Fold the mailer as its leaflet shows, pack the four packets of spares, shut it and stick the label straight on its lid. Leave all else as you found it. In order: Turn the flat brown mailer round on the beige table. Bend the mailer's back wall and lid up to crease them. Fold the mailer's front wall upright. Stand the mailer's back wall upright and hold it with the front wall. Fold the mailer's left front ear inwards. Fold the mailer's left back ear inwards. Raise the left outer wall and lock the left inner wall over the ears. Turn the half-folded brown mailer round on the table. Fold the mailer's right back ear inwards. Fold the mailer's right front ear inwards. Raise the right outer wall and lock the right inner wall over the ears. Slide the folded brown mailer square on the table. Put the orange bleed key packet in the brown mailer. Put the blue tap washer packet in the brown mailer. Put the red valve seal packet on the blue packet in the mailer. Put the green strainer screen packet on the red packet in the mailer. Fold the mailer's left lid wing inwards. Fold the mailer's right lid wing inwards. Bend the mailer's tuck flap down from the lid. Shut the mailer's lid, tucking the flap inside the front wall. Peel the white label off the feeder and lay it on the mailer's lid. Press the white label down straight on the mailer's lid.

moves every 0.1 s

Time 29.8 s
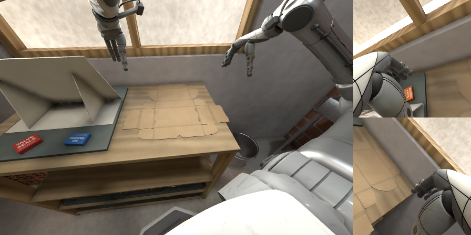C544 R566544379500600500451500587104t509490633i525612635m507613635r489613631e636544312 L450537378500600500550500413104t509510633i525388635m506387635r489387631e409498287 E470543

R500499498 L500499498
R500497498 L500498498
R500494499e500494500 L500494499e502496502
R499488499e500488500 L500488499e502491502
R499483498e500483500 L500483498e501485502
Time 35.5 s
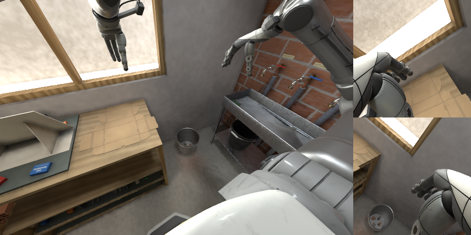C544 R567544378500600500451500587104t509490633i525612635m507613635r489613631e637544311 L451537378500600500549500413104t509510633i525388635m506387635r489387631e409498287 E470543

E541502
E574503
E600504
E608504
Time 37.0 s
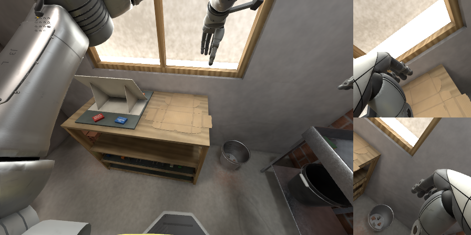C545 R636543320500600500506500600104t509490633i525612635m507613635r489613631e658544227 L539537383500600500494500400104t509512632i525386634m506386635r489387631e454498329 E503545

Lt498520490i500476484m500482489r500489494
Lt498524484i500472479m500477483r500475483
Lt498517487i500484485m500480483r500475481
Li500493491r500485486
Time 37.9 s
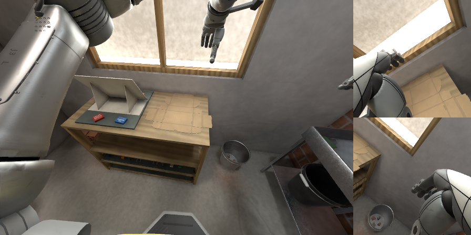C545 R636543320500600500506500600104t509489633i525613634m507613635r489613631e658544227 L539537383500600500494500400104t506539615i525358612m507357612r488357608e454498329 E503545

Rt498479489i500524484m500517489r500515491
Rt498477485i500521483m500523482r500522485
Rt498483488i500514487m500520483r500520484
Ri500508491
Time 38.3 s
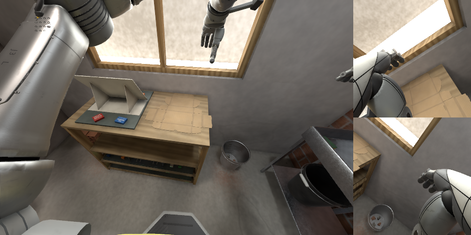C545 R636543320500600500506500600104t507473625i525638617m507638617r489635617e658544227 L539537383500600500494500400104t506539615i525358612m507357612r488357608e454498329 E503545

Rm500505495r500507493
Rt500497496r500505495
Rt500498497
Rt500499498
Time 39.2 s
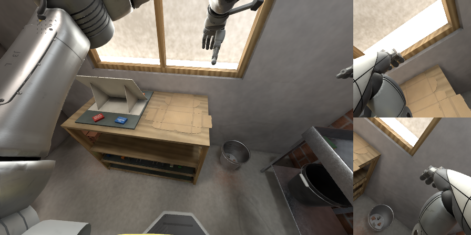C545 R636543320500600500506500600104t506461615i525642612m507643612r488643608e658544227 L541539382506600497494497400104t506539615i525358612m507357612r488357608e454499330 E503545

L523520485489498480500e494517508
L528522480485497475500e491523511
L532520475480494470500e489527512
L535517470475491466500e488533513
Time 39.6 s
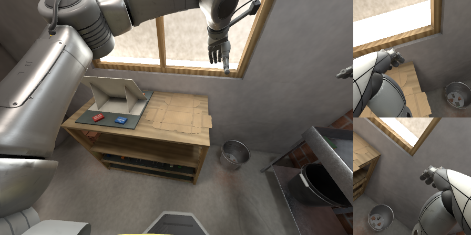C545 R636543320500600500506500600104t506461615i525642612m507643612r488643608e658544227 L555547373538590478495478403104t506539615i525358612m507357612r488357608e450507334 E503545

L535512468468488462500e485537513
L533504469461484459500e482540512
L527494475454479459500e482545511
L519487484447475459500e479549509
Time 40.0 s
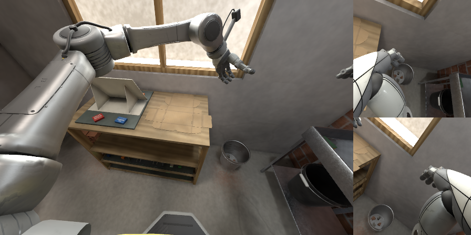C545 R636544320500600500506500600104t506461615i525642612m507643612r488643608e658544227 L571548360582538458491435424104t506539615i525358612m507357612r488357608e443522338 E503545

L509483497440472459500e478553507
L496486513434469460500e474555504
Re500499499 L483495529428467461500e474557500
L470511544424466464500
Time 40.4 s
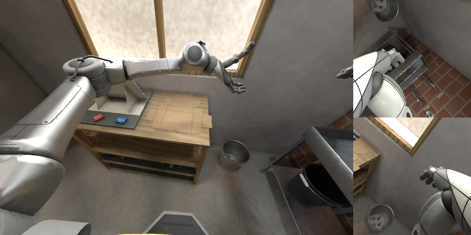C545 R636544320500600500506500600104t506461615i525642612m507643612r488643608e658544226 L572540366593463501463407493104t506539615i525358612m507357612r488357608e433541340 E503545

L459532553421464466500
L450554554420462468500
L445572548419461468500
R499499498 L448579538419460467500
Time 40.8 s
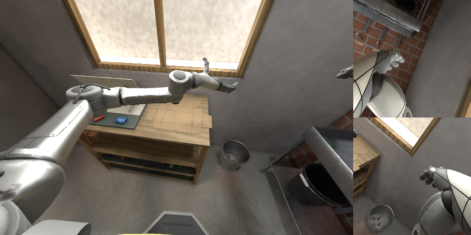C545 R637544320500600500506500600104t506461615i525642612m507643612r488643608e659544226 L552560392552480583417464543104t506539615i525357612m507357612r488357608e423563336 E503545

L459572526423461466500
L474558514428462466500e512538491
L486545504434464467500e520530494
L491538496440464470500e523525495
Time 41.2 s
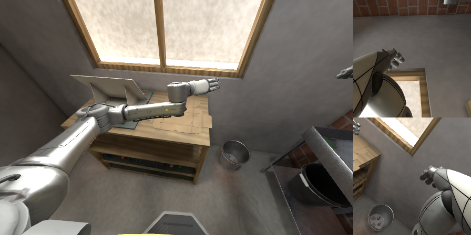C545 R637544320500600500506500600104t506461615i525642612m507643612r488643608e659544226 L539586400516551584404528501104t506539615i525357612m507357612r488357608e425580332 E503545

L488538491446464475500e520524494
L480538488454465482500e514521493
L470538488462467489500e506518493
L464534488471470496500e501514493
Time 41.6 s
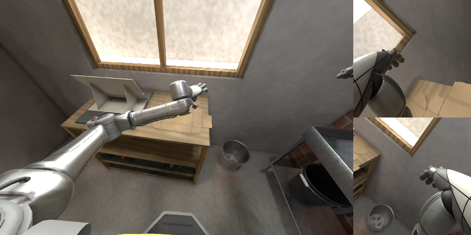C545 R636543320500600500506500600104t506461615i525642612m507643612r488643608e658544226 L531606394509595529437528428104t506539615i525357612m507357612r489357608e430589329 E503545

L463529490478474501500e498510494
L465525490483478503500e497508495
L470519491487482503500e497506496
L475514492491486503500
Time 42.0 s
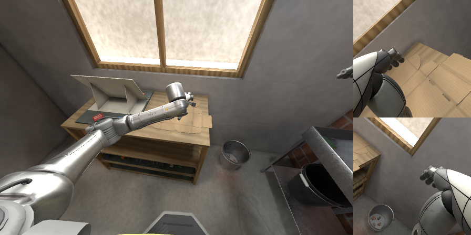C545 R637544320500600500506500600104t506461615i525642612m507643612r488643608e658544226 L518617389503600507461508408104t506539615i525357612m507357612r488357608e428593327 E503545

L482509494494490503500
L489505496496495502500
L495501498498498501500
hold
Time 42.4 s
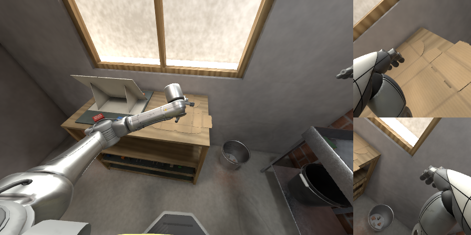C545 R637544320500600500506500600104t506461615i525642612m507643612r488643608e659544226 L512620387500600499472499404104t506539615i525357612m507357612r489357608e427594326 E503545

hold
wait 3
L499498498
hold
hold
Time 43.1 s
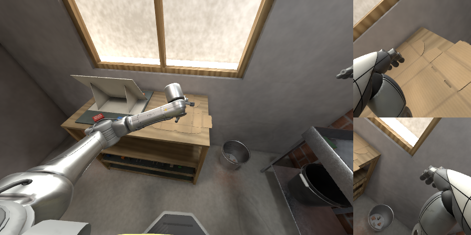C545 R637544320500600500506500600104t506461615i525642612m507643612r488643608e659544226 L512620387500600499472499404104t506539615i525357612m507357612r489357608e427594326 E503545

hold
R499499499
R502502501500501501500
R507506504501502503500e501511503
R512513509501503505500e501519509
R516520514501504507500e500524511 Le502502501
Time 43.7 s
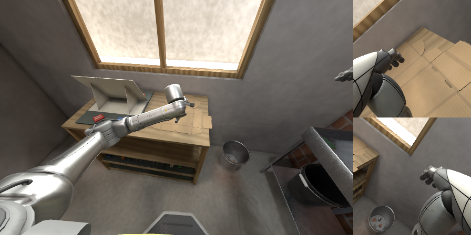C545 R640547323496600501509500600104t506461615i525642612m507643612r488643608e659549228 L512621387500600499472499404104t506539615i525357612m507357612r489357608e427594326 E503545

R519529520500505509500e500531514
R518535527500505510500e498535521 Le500498501
R514546534499505511500e495542529
R506553542498504510500e492542535
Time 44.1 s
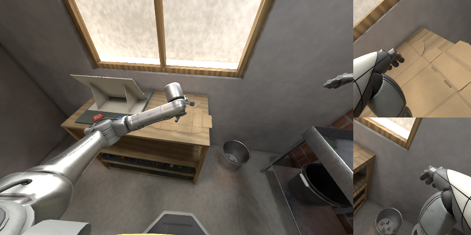C545 R646558331483599500514502599104t506461615i525642612m507643612r488643608e658561236 L512619387500600499472499404104t506539615i525357612m507357612r489357608e427593326 E503545

R495562549497502510500e487546545
R482565557496499508500e482544553
R466567564495497506500e475541561
R450565567494495503500e469535567
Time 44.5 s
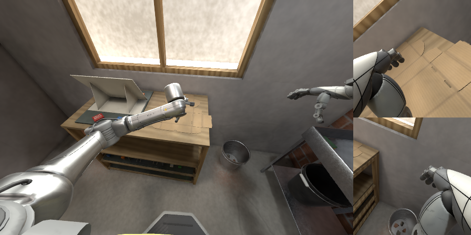C545 R640588356469595493514512598104t506461615i525642612m507643612r488643608e651579257 L512620387499600499472499404104t506539615i525357612m507357612r489357608e427594326 E503545

R434560568494492500500
R422552566495490497500
R415542562496488493500e453510571
R410533556497487489500e450501568
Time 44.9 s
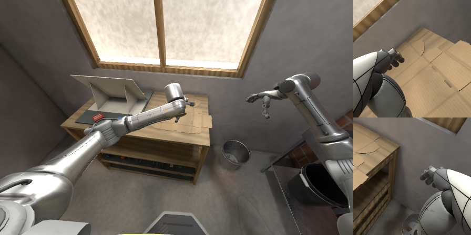C545 R611611383473594479501522598104t506461615i525642612m507643612r488643608e635587285 L512620386499600499472499404104t506539615i525357612m507357612r489357608e427594325 E503545

R413523548499486486500e449494562
R417515541501486485500e448491556
R425507534502487485500e450487548
R435501527503489485500e455484540
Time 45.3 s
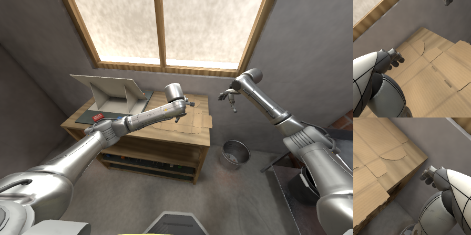C545 R580619400497596474487526596104t506461615i525642612m507643612r488643608e615583308 L512620386500600499472499404104t506539615i525357612m507357612r489357608e428594325 E503545

R445498521504490486500e460484532
R456496516504492488500e466487524
R468495511504494491500e474490517
R481496506503496494500e483494511
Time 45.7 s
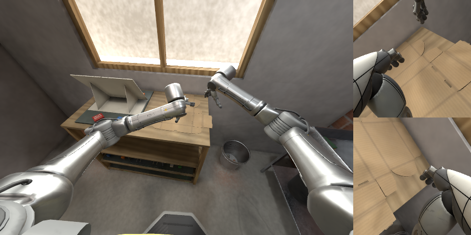C545 R562618408517596478480525595104t506461615i525642612m507643612r488643608e602577319 L512620386500600499472499404104t506539615i525357612m507357612r489357608e428594325 E503545

R491497502e491497505
hold
hold
hold
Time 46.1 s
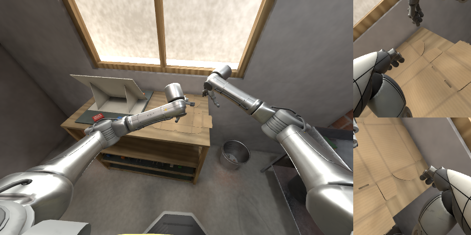C545 R560617409519596480479524595104t506461615i525642612m507643612r488643608e600576320 L512620386500600499472499404104t506539615i525357612m507357612r489357608e428594325 E503545

hold
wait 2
R500498498
hold
hold
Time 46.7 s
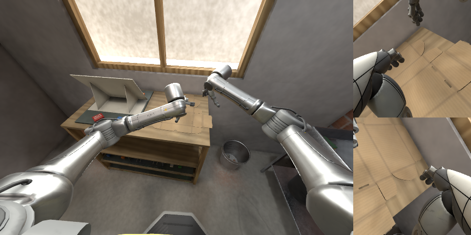C545 R560617409519596480479524595104t506461615i525642612m507643612r488643608e600576320 L512620386500600499472499404104t506539615i525357612m507357612r489357608e428594325 E503545

R499501498t500501500 L500501499i500501501
R499513498t500504503i500496504m500496504r500496504 L500514499t500498501i500505504m500504504r500504504
R499527498t501507505i500493507m500493507r500493507 L500527499t501494504i500508507m500507507r500507507
R500535499t501508508i500490509m500490509r500490509 L499535499t501492507i500510509m500510509r500510509
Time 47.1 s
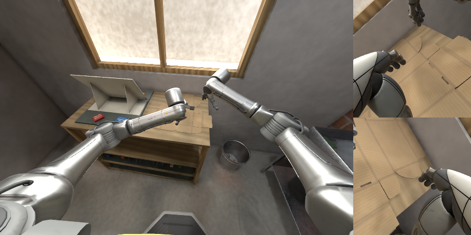C545 R560625409519596480479524595104t506467619i525637617m507637618r489638613e600579319 L512627386500600499472499404104t506535617i525364618m507363618r489362614e428596324 E503545

R500533499t501511508i500489509m500489509r500489509 L499533500t501490509i500510509m500510509r500511509
R500521499t501511506i500489509m500489509r500489509 L499522499t501488508i500511509m500511509r500511509
R499507498501499500500t501510504i500489508m500489508r500490508 Lt501489505i500511508m500511508r500511508
Ri500489507m500489507r500490508 Lt501491503i500511507m500511507r500510507
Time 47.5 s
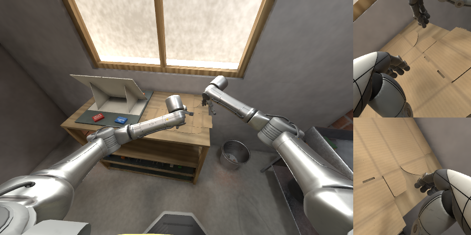C545 R560632409519596480478524595104t508480627i525623628m507623629r489624625e599584317 L512635386500600499472499404104t507522627i525377629m507377629r489376625e428601321 E503545

Ri500489507m500489507r500489507 Li500511507m500511507r500510507
R499499499t500502500i500490506m500490505r500489505 Lt500497500i500511505m500511505r500511505
Rt500504502i500489504m500489503r500489503 Lt500497502i500511503m500511503r500511503
Rt501507504i500488502m500489501r500489501 Lt501493504i500511501m500510501r500511501
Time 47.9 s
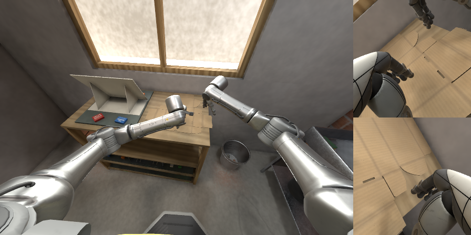C545 R560632409519596480478524595104t508484630i525607636m506609635r489610631e599584317 L512635386500600499472499404104t508516630i524395637m506391635r489390631e428601321 E503545

Rt501509504i500490500m500489500r500489500 Lt501491504i500506499m500510500r500510500
Rt501510503m500490500r500490500 Lt501489503i500505498m500510500r500510500
Rt502510502i500495499m500490500r500490500 Lt501490501i500505499m500511500r500510500
Rt501508501i500493500m500490500r500490500 Lt501493501i500508500m500506500r500506500
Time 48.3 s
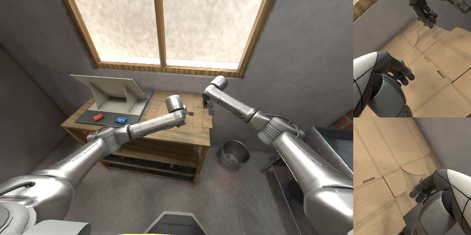C545 R560632409519596480478524595083t510497634i525598636m506595635r489596631e599584317 L512635386500600499472499404083t510503634i524402635m506405635r489404631e428601321 E503545

Rt501508500i500490500m500495500r500495500 Lt501493500i500506500m500505500r500505500
Rt501508500i500496500m500495500r500495500 Lt501492500i500505500m500504500r500504500
Rt502509500i500496500 Lt502490500i500503500
Rt502510500i500497500m500497500r500497500 Lt500497500i500503500
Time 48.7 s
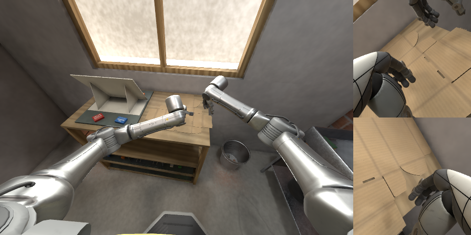C545 R560632409519596480478524595066t512508634i525590636m506589635r489589631e599584317 L512635386500600499472499404068t512493634i524409635m506409635r489408631e428601321 E503545

Rt500503500i500496500m500498500 Lt500485500i500510500m500505500
Rt500515499i500489499m500494499 Lt500498500i501500500m500501500
Rt500501500i500499500m501500500 Lt500495500i500501500m500501500
R500506499t500503500i500501500m500501500 L500507499t500503500i500495500m500498500
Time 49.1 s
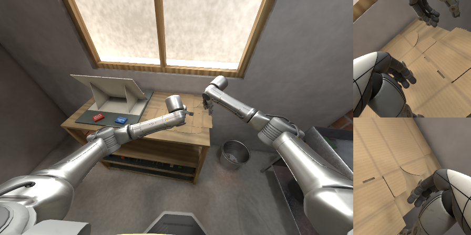C545 R560632409519596480478524595050t513518634i525583635m507585635r489589631e599584317 L512635386500600499472499404060t512487634i525412635m506411635r489408631e428601321 E503545

R501519498t499496500i500505500m500503500 L501519499
R500526498 L501527498
R499524497 L500524498e501507495
R498514498 L499516499
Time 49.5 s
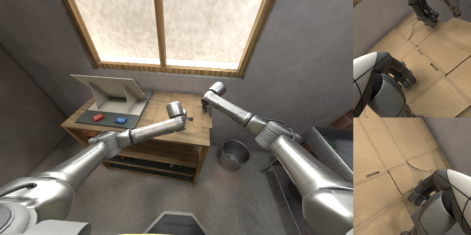C545 R560641408519596480478524595058t513514634i525588635m507588635r489589631e597588316 L513644386500600498472498404063t512488634i525409635m506410635r489408631e429604318 E503545

R499506498
hold
R499500499 Lm500499501
hold
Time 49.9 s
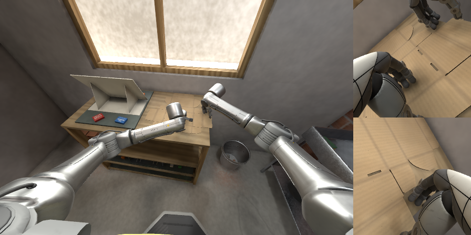C545 R560643409519596481478524595058t513514634i525588635m507588635r489589631e597589316 L513645387500600500472500404062t512489634i525410635m506411635r489408631e428604319 E503545

R497499497 L499503498m500498501
R494500492500501500500 L498503497499501500500
R492500484500502500500 L496503492499502500500
R493500476500504500500 L494503485499504501500m500498501
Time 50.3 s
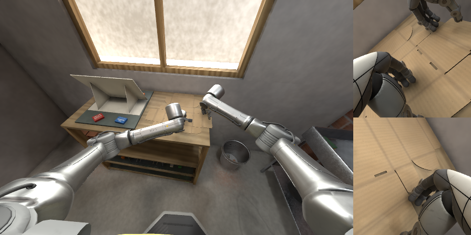C545 R557643404519596481480523595059t513514634i524589635m507588635r489589631e598590314 L512645385500600500470500404064t512488634i525409635m506408635r489408631e427605318 E503545

R495500470499506499500e512509489 L492503479499506501500t500501500m500500501
R495500466499507500500e513510487 L491503477498507500500
R495501465499507500500e512511486 L491503476498507500500
R495501466499507500500i502498501 L491503476498507500500m501503501
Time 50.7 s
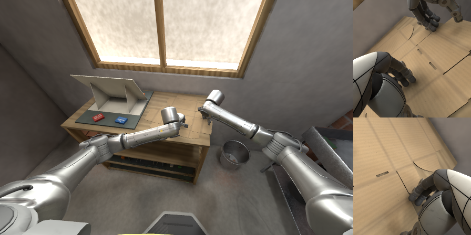C545 R556643391517596479490523597059t513514634i524589635m507588635r489589631e604595308 L509645377500600500461500408065t512489634i525409635m506406635r489408631e420606315 E503545

R495500466499507500500 L491503476498507500500m501503500
R495501465499506500500 L491503476498508500500t500499500i500501500m501501500
R494501465498506500500i501497500 L491503476498508501500t500501500m500503500
R494501465498507500500 L491503476498507501500
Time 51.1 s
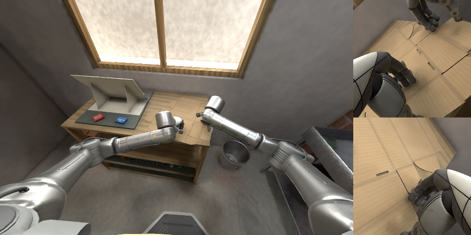C545 R553643378515596478499523597059t512513634i525589636m507588635r489589631e608600302 L505645368500600500452500412064t512489634i525410635m506408635r489408631e413607311 E503545

R494501465498507500500 L491503476499507500500t500501500
R494501465498507500500i500497499 L491503476499507500500m500503500
R493501466498507499500 L491503477498508501500
R493501466499507499500 L491503477498507501500
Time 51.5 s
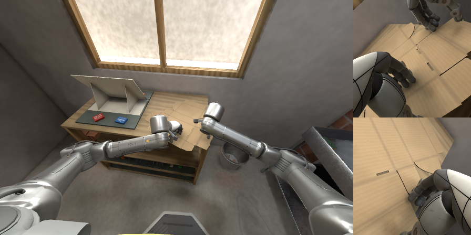C545 R551643364512596476509523597058t512513634i525588635m507588635r489589631e609606297 L502645359499600500444500417063t512489634i524409635m506410635r489408631e406607308 E503545

R495499468499506500500e502509490 L491503478499507500500i501500500
R498495472499505500500e504505493 L492503480499506500500e486496495
R504488486498504500500 L494502486499505501500m501501501e490495498
R512481505498502501500i500500501 L497502492m501501501
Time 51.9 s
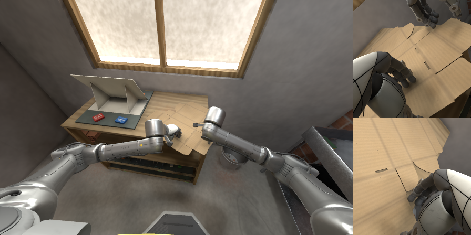C545 R551640356510596475516524596057t512513634i525586635m507588635r489589631e611608293 L500645353500600501438501422064t512489634i525409635m506409635r489408631e401606305 E503545

R516478526497501502500i500502501 Li500502500
R517481542495500504500i500502500 Li500501500
R515482551494500505500
R514483553495500505500
